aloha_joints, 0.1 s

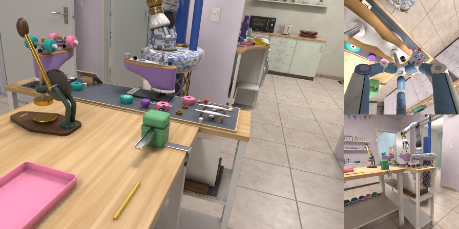R joints -49 19 -46 115 39 58 -123, 441 140 1036, -1 32 -95, -24 92 31, 20, tips 0 -19 132, 16 7 132, -16 8 131. Torso joints 571. Base. Camera 1644 563 1246, -88 -26 -39, -32 94 10
[-0.848, 0.324, -0.808, 2.011, 0.675, 1.011, -2.147, 0.14, 0.000, -0.019, 0.132, 0.016, 0.007, 0.132, -0.016, 0.008, 0.131, 0.571, 0.000, 0.000, 0.000]

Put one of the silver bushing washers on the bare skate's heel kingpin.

[-0.849, 0.328, -0.808, 2.008, 0.673, 1.013, -2.144, 0.03, 0.000, -0.015, 0.130, 0.011, 0.005, 0.129, -0.010, 0.004, 0.127, 0.571, 0.000, 0.000, 0.000]
